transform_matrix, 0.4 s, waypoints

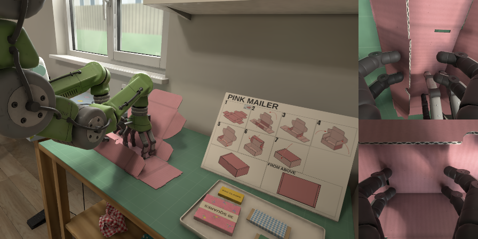R 499 -22 17, 1 1 -100, -2 100 1, 80, tips 18 -48 147, 18 48 147, -18 48 147, -18 -48 146. L 450 86 43, 14 -13 -98, 99 5 14, 49, tips 19 32 131, 18 -33 130, -18 -30 131, -18 32 131. Base. Camera 8 -584 417, 75 57 -33, 63 -77 9
right matrix: -1.000 -0.020 0.009 0.499 -0.020 1.000 0.006 -0.022 -0.009 0.005 -1.000 0.017; gripper: 0.080; thumb: 0.018 -0.048 0.147; index: 0.018 0.048 0.147; middle: -0.018 0.048 0.147; ring: -0.018 -0.048 0.146
left matrix: -0.027 0.989 0.142 0.450 0.991 0.045 -0.129 0.086 -0.134 0.138 -0.981 0.043; gripper: 0.049; thumb: 0.019 0.032 0.131; index: 0.018 -0.033 0.130; middle: -0.018 -0.030 0.131; ring: -0.018 0.032 0.131
base: 0.000 0.000 0.000

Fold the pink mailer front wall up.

right matrix: -1.000 -0.028 -0.003 0.495 -0.028 1.000 -0.006 -0.023 0.004 -0.006 -1.000 0.003; gripper: 0.082; thumb: 0.018 -0.049 0.147; index: 0.018 0.050 0.148; middle: -0.018 0.046 0.146; ring: -0.018 -0.043 0.148
left matrix: -0.003 0.998 0.068 0.405 0.983 0.016 -0.182 0.126 -0.182 0.066 -0.981 0.046; gripper: 0.044; index: 0.018 -0.029 0.130; middle: -0.018 -0.032 0.131; ring: -0.018 0.031 0.131
